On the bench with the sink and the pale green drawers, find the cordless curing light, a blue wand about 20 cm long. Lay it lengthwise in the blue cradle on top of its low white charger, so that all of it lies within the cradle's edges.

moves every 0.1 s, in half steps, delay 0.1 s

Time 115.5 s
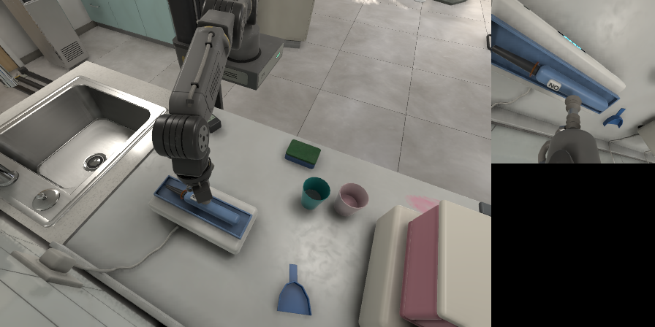C555 R474616310506599490593498536040e485563400

R504434524
R502444523
R502460519
R503476512
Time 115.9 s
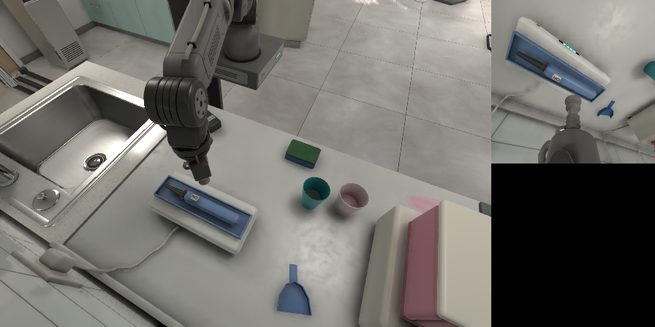C555 R475603315506599490593498536040e486549405

R502490505
hold
hold
R500500500
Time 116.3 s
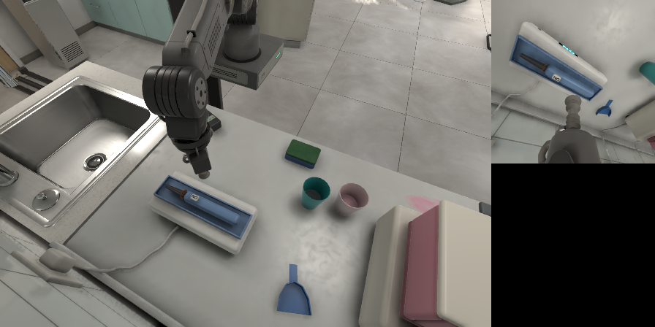C555 R475600316506599490593498536040e487546407

hold
hold
hold
hold
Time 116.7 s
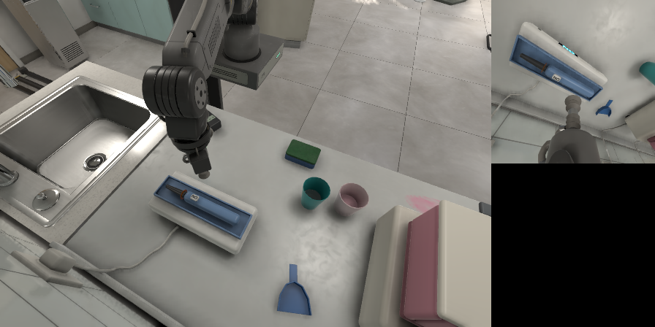C555 R475600316506599490593498536040e487546407

hold
hold
hold
hold
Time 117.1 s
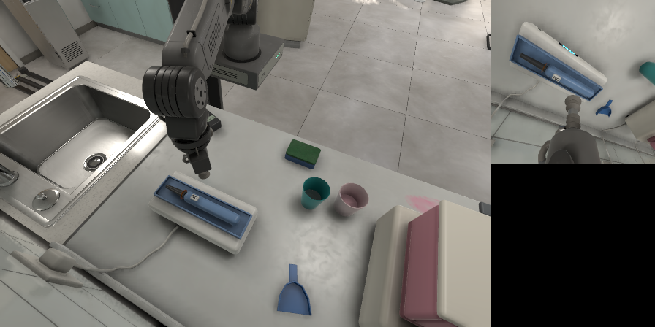C555 R475600316506599490593498536040e487546407

done
